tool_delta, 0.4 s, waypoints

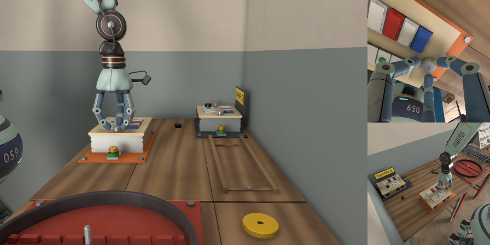R -181 186 736, 0 100 0, -1 0 -100, 32, tips 0 -24 147, 20 12 146, -21 12 147. Base. Camera 271, 0 24 97, 100 0 0

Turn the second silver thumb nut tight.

R499501508500500500499t500499500i500500500m500499500 B500500500
